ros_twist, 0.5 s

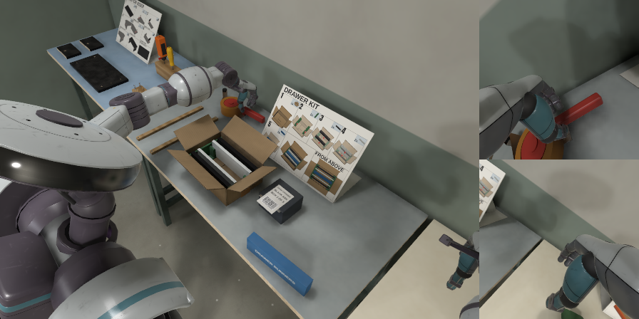R 757 -495 236, 0 2 -100, 100 10 1, 85, tips 21 5 153, 30 110 155, 6 110 155. L 962 543 56, 1 1 -100, -99 -11 -1, 36, tips 21 -30 153, 30 -86 154, 6 -87 154. Base. Camera 93 -436 1009, 45 54 -71, 76 -65 0

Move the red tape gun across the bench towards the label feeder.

right_twist: {linear: {x: 0.000, y: 0.000, z: 0.000}, angular: {x: 0.00, y: 0.00, z: 0.00}}
right_gripper: {position: 0.085}
right_thumb: {thumb_x: 0.000, thumb_y: 0.000, thumb_z: 0.000}
right_index: {index_x: 0.000, index_y: 0.000, index_z: 0.000}
right_middle: {middle_x: 0.000, middle_y: 0.000, middle_z: 0.000}
left_twist: {linear: {x: 0.000, y: -0.001, z: -0.032}, angular: {x: 0.00, y: 0.00, z: 0.00}}
left_gripper: {position: 0.036}
left_thumb: {thumb_x: 0.001, thumb_y: 0.007, thumb_z: 0.001}
left_index: {index_x: 0.000, index_y: -0.003, index_z: 0.001}
left_middle: {middle_x: 0.000, middle_y: 0.000, middle_z: 0.002}
cmd_vel: {linear: {x: 0.000, y: 0.000}, angular: {z: 0.000}}
